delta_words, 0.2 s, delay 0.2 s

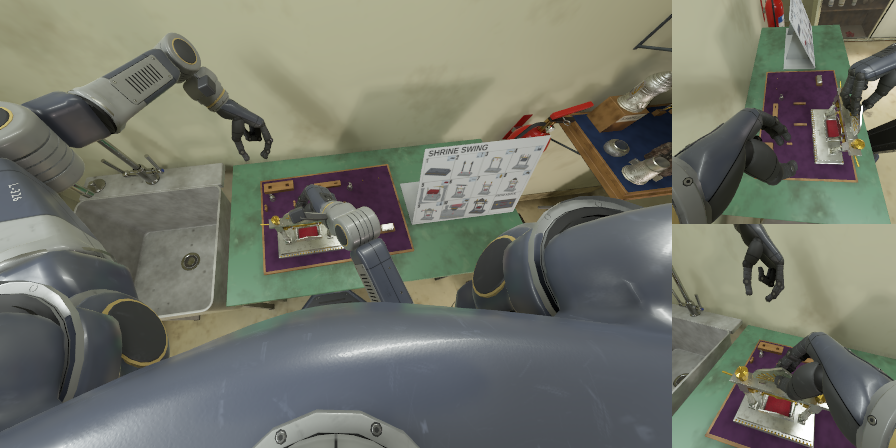R -95 546 265, -53 85 1, -9 -7 99, 0, tips 14 38 124, 23 52 126, 6 52 125, -10 43 56, -22 42 50. L -220 492 410, -2 86 -52, -83 -30 -47, 32, tips 15 -23 124, 23 -70 126, 7 -70 125, -10 -40 66, -22 -39 60. Base. Head -9 67. Camera 824, 0 92 38, 100 0 0

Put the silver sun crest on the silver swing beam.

R right 1 down 2t501516494i499490496m500491496r500500500l501500500 L open 1t500501500i500500500m500500500r500500500l500500500 B500500500 E500500
